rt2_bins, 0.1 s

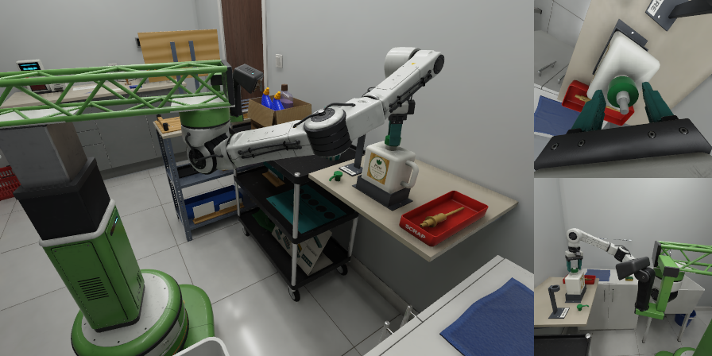R 905 -85 217, 12 -1 -99, 52 85 5, 60. Base. Camera 327 -780 553, 19 84 -51, 97 -24 -3

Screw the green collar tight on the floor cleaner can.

0 128 128 126 129 133 150 93 128 128 128
